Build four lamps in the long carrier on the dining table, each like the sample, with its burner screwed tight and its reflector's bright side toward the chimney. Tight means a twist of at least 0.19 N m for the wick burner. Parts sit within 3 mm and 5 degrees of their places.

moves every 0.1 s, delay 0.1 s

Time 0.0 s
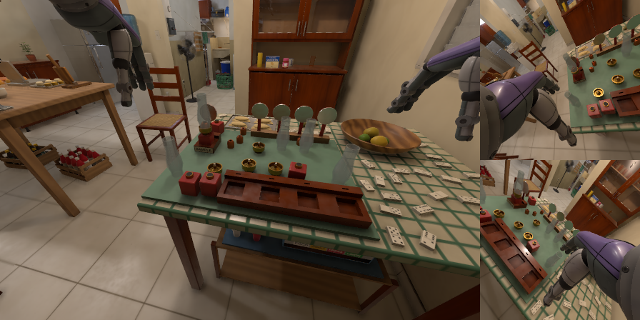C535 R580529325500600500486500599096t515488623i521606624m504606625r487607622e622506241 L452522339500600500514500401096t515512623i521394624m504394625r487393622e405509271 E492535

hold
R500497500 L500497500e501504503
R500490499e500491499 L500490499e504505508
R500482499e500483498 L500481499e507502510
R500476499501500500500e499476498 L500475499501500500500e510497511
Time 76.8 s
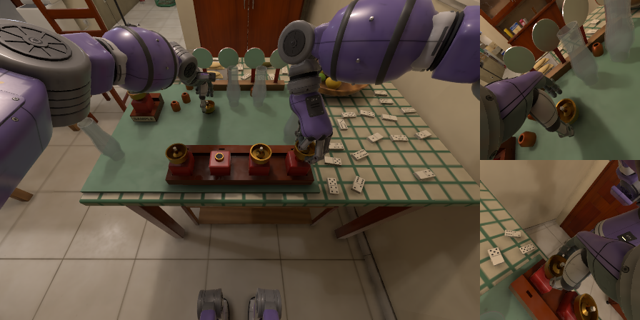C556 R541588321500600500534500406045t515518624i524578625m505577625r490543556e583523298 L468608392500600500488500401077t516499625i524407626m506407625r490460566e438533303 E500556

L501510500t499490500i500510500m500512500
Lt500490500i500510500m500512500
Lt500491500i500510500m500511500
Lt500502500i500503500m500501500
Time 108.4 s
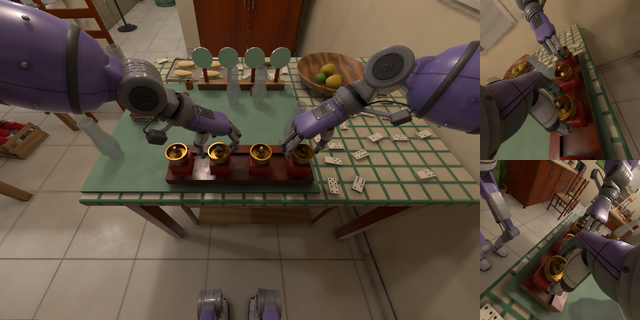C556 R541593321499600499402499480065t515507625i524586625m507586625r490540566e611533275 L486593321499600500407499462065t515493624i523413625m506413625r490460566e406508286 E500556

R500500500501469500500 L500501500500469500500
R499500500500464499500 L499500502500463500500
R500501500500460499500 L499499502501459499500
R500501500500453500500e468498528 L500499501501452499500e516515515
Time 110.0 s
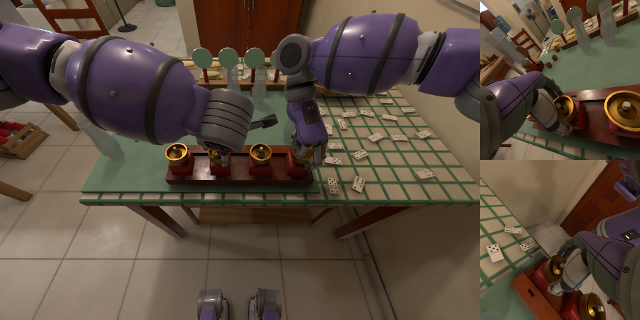C556 R541593320500600499534499406065t515507625i524586625m507586625r490540566e583528298 L486593321500600500550500414065t515493624i523413625m506413625r490460566e426524300 E500556

R500500500500501500500t500508500i500491500m500491500 L500500500500501500500t500491500i500509500m500509500
R500500500500502500500t500511500i500488500m500488500 L500500500500502500500t500488500i500512500m500512500
R500500500500502500500t500511500i500488500m500488500 L500500500500502500500t500489500i500512500m500512500
R500500500500502500500t500501500i500495500m500494500 L500500501500502500500t500498500i500499500m500500499
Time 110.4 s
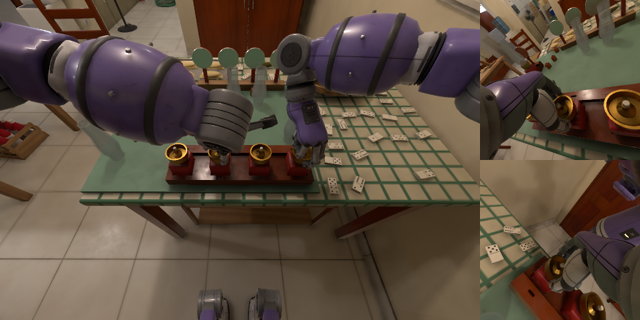C556 R541593320500600499532499405049t515513625i524578626m507577626r490540566e583528298 L486593321500600500549500413049t515487625i523422626m506423626r490460566e426524300 E500556

R500500500500502500500t501507499i499497499m499497498r500500499 L500500501500502500500t501484498i500504499m500503498r500500498
R500501500500506500500t502522496i499492498m499492497r500500497 L500500500500506500500t502471494i499510498m500509497r500500497
R500500501500517500500t503535492i498486497m499486495 L500500501500517500500t503466491i499515497m500513496
R499500501500530500500t503534491i498484497m500485495r500500497e513501493 L500501501500529500500t502465490i498519496m500517495r500500497e476492489
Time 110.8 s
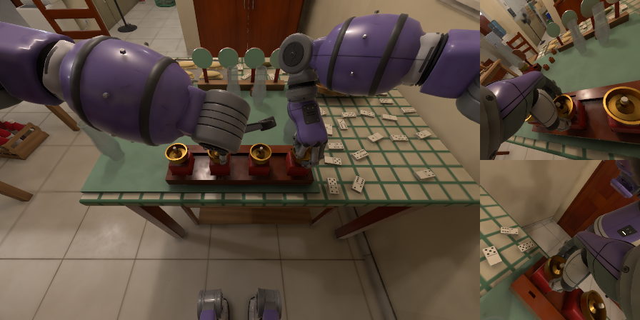C556 R541593320500600499526499403046t515515624i524577625m506576625r490540564e583529298 L486593321500600500543500409047t515484624i524422625m506423625r490459564e425524300 E500556

R499500500500542500500t503535490i498481496m500482494r500500497 L500501501500542500500i498520496m499518495r500500497
R500500500500550500500i498480496 L500501501500550500500e457492476
R500500501500554500500r500500497e534502477 L500501501500555500500r500500497
R500500501500554500500t504535490i498481496r500500497 L500500501500555500500
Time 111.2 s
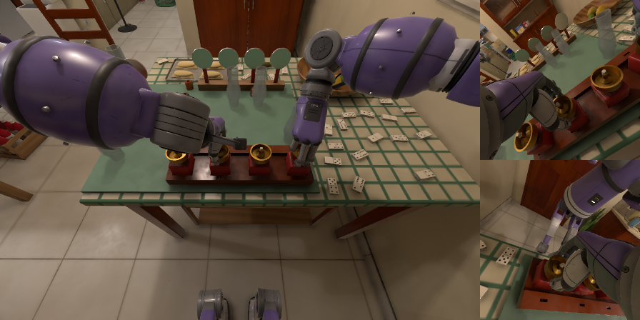C556 R541593321500600500464500407045t514516624i524576625m507575625r490540561e591530294 L486593321500600500483500402045t515485624i523423625m505425625r490459561e412521293 E500556

R500500501500549500500e532499473 L500501501500550500500e480485480
R500500500500545500500r500501498 L501501500499546499500t502465490i499518496m501516496r500499498e495474490
R500500500500539501500 L501501500499540499500
R500500500500531501500 L501500501500531499500
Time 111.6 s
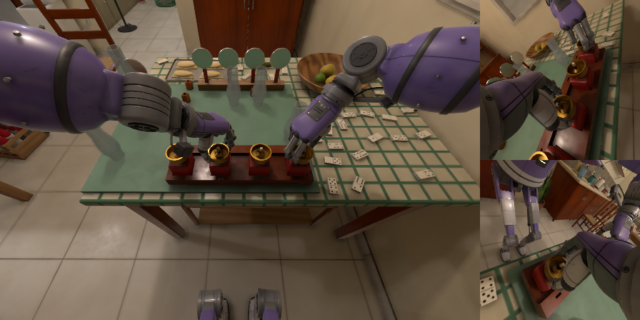C556 R541593321500600500413500451045t514515624i525576625m507575625r490541558e604530283 L486593321499600500423499436045t516484624i523423625m506425625r490459558e403514285 E500556

R500500500499525501500t505535490m499483495r500501499e514496484 L500500501500525500500t501465490r500499498e509487503
R500500500499523500500 L500500501500524500500e499509502
R500500500500524500500 L501501501500525500500e490529501
R500500500500531500500r499501499 L501501500500531501500e490547502
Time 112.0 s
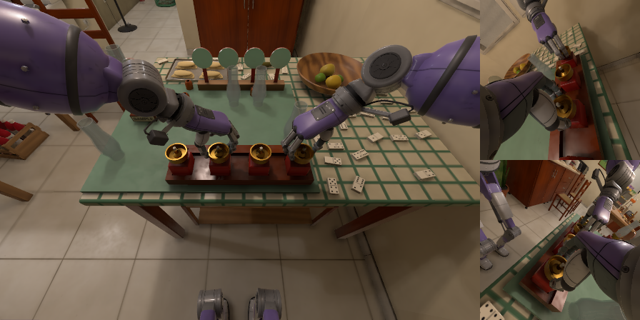C556 R541593321500600499401500487045t514515624i524576625m506575625r490542557e611528275 L486593321500600500405500469045t516484624i524423625m507425625r490458556e405509286 E500556

R501501500500538500500 L500501499500539501500
R501501500500542499500 L500501499500543500500
R500501500500540500500 L500500500500541499500
R500501500500538500500 L500500500500539500500
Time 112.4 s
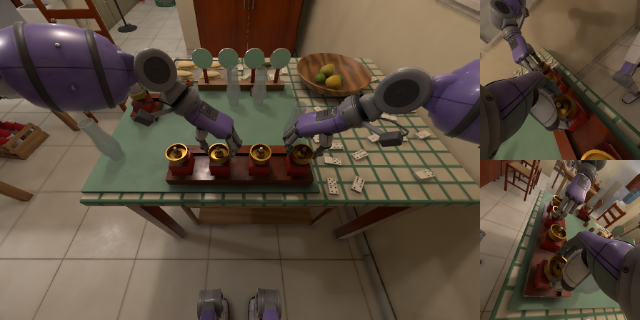C556 R541594321500600500408500540045t514515624i524576625m506575625r489543556e617526267 L487593321500600500402500522045t516484624i524423625m507424625r490458556e405525288 E500556

R500501499499538500500e506511490 L500500500500539501500
R500501499499540500500e503521495 L500500500500540501500e533503519
R501501500500544499500e498527502 L500500499500543501500
R501501500500547499500 L500500499501546501500
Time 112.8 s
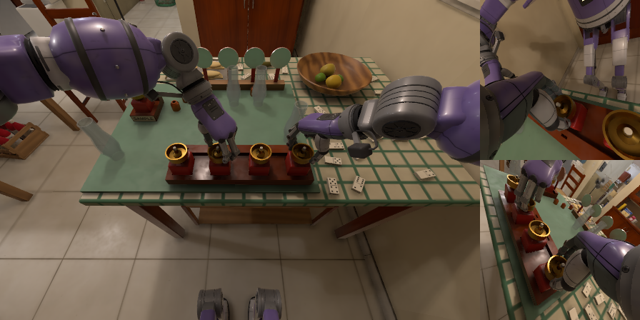C556 R541593321499600499443500582045t514515624i524576625m506575625r489543556e619530263 L487593321500600500430501571045t515484624i524423625m507424625r490458556e415530295 E500556

R501501500500551499500 L500501499501550501500e543500517
R500501500500548499500 L501500499500547500500e541494514
R500501500500540499500 L501500500500539501500
R500500500500531499500t507535490 L501500500501530501500
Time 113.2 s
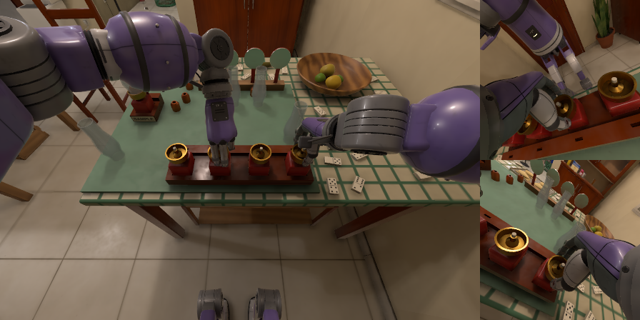C556 R541593321499600500507500600045t512515624i525575625m506575625r489543556e613536271 L487593320501600499489501599045t516484624i524423625m506425625r490458556e431530302 E500556

R501500500499523499500e483501520 L500500500501522500500
R501500500499514499500t511535490i497482496m499482494 L500500500500513500500
hold
Lt496466490i499520496m500514495r500499500
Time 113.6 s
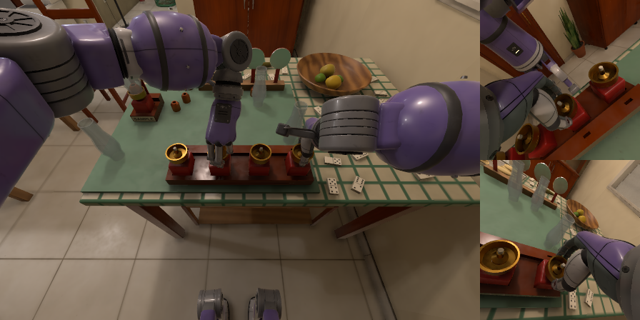C556 R542593321499600500533500594045t510516624i525575625m507576625r489543556e607538279 L488593320500600499516501599044t519483624i523422625m506426625r490458556e439529304 E500556

Rt512535490
L499500500501502500500
Rt513536490i496481496 L499500500501508500500
L499500500500514500500t495466490e507497501
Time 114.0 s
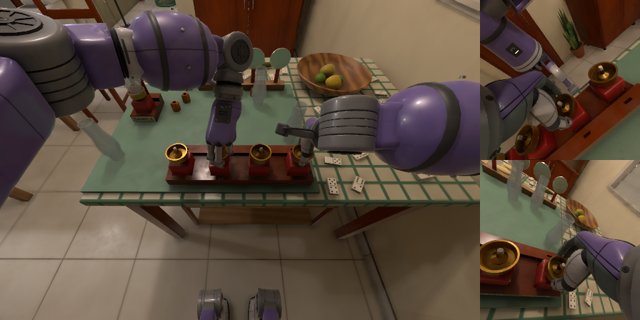C556 R542593321500600500533500594045t512515624i525575625m507576625r489543556e607538279 L488593320500600500517500598044t519484624i523422625m506426625r490457556e439529304 E500556

L499500500500512500500
hold
Lt494466490
hold
Rt509529493i498485497m499486496 Lt496473493i500516497m501510497
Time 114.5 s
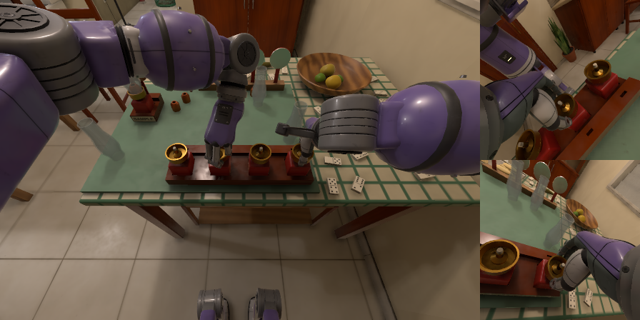C556 R542593321500600500533500594046t514515624i523576626m506575625r489543556e607538279 L488593320500600500529500596044t518484624i523422625m506426625r490457556e441528304 E500556

Rt503511499i499494499m500494499 Lt497489498i500506499m500504499
R499499500t500499500i500501500m500501500 L498499501t500501500i500499500m500499500
R499496500t500499500i500501500 L498494501t500501500i500499500m500499500
R499493500t501499500i500502500m500502500 L499488500t500502500i500499500m500498500
R500487500t501499500i500502500m500502500 L500479501501498500500t500502500i500498500m500498500
R501482500t501495500i500505500m500505500r500500501 L499472503500494500500t500505500i500496500m500495500r500501501e497482499
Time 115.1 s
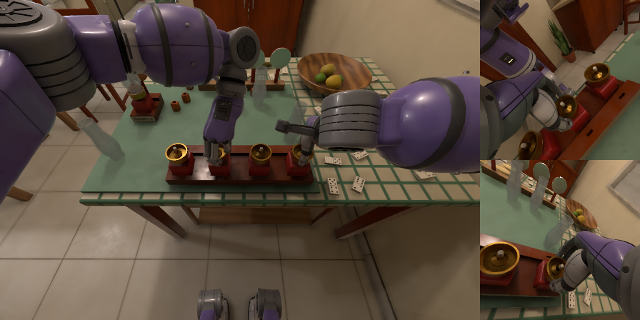C556 R542591321500600499534501594051t513512624i524578626m506578626r489543556e607537279 L488590320500600500530500596050t518487624i523419625m505424625r490457556e441527304 E500556

R508478500500496500500t501491499i500511499m500510499r500499505 L497474509500483500500t498509500i500490500m500489500r500502505
R516478499500491500500t501492500i500510500m500510500 L495481515500471500500m501489500r500501505
R528481499500484500500t501496500i500506500m500506500r501499505 L494489520500461500500t497505500i501495500r500501505
R537486498500478500500i500501500r501499505 L493495523500455500500i501501500r500501505e478502495
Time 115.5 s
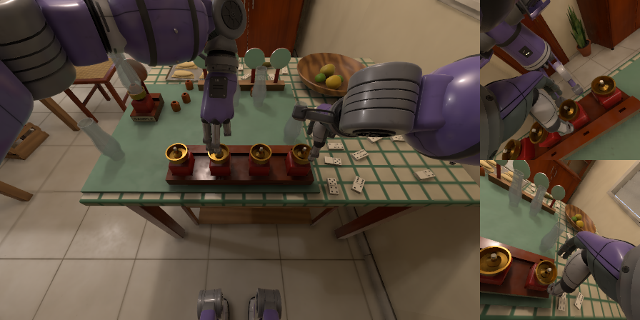C556 R546583321500600500525500597069t515504624i524589625m506588625r489542560e611533275 L486580325500600500500500600068t517495624i523410625m506413625r490458560e437522303 E500556

R544488497500475500500t500501500 L493501524500453500500r500501505e476502494
R545489496499473500500r500499503 L492504524500453500500i500501500e473503492
R547488497500472500500r500499502 L492506525500452500500t500499500e471501489
R545488498500473501500 L492508525501453500500e470500487
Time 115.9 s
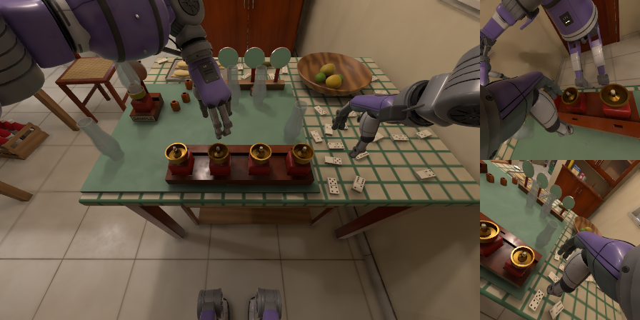C556 R562578320500600499494501600069t515504624i524589625m506589625r490541565e624529250 L483580333499600500443500582069t515496624i524411625m506412625r490459565e428523301 E500556

R547488498500473501500 L492510525501452500500e470501487
R546489498500472500500 L492512524500452499500e471500486
R544488498501473500500 L493511524501453499500
R542488498501474500500 L493511524501453500500
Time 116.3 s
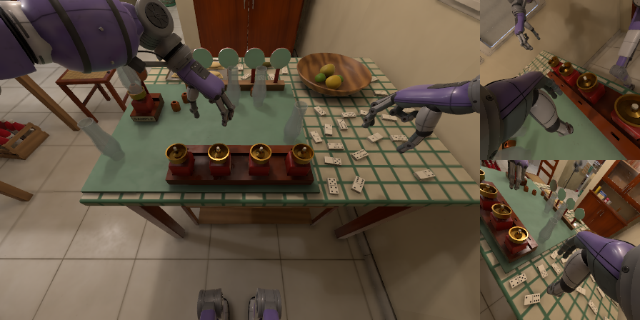C556 R583573319499600499452501588069t515504624i524589625m506589625r490540566e627528233 L480585345500600499402500519069t515495624i524411625m506412625r490459566e417524296 E500556

R538491497500476500500 L493513523501455500500e486490491
R533492498500479500500 L493513522501457500500e494483495
R527492498500482500500 L494514519501463500500e500482498
R524493499500485499500 L495514516501469500500e505484500
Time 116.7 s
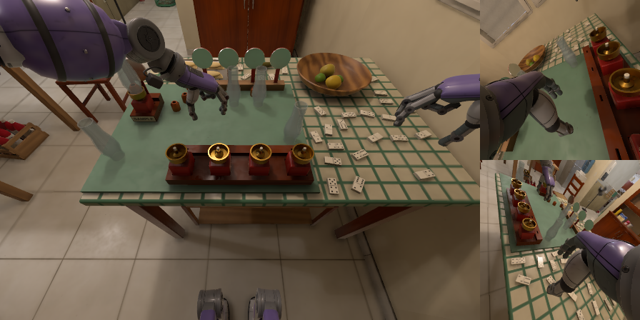C556 R599568318499600500427499568069t515504624i524589625m506589625r490540566e628527231 L477590355500600499410499456069t515495624i524411625m506412625r490459566e411519292 E500556

R517496499500490499500 L497513510501480500500e506491502
R510499499500494500500 L499511505500489500500e505499503
R504499500500497500500 L500506502500495500500
hold
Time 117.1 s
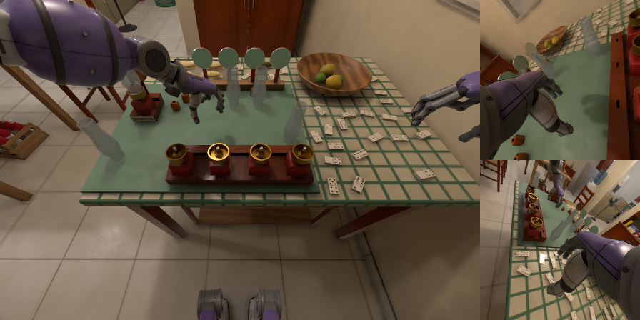C556 R605567317499600500418499558069t515504624i524589625m506589625r490540566e627527234 L475594359500600500425500434069t515495624i524411625m506412625r490459566e413515292 E500556

R500500500 L500500500
hold
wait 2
B502502500
B508507500
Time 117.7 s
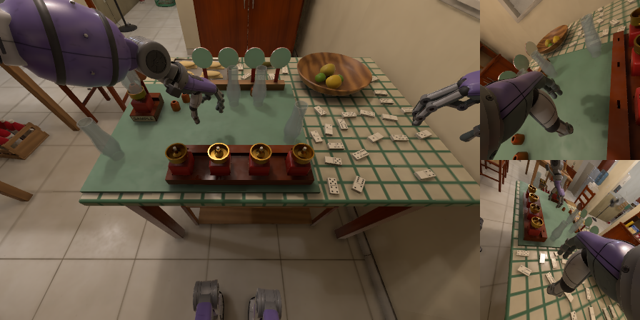C556 R605566317499600500418500557069t515504624i524589625m506589625r490540566e627527234 L476594359500600500425500434069t515495624i524411625m506412625r490459566e413515293 E500556

B516514499
B525521499
B533528499
B538532499
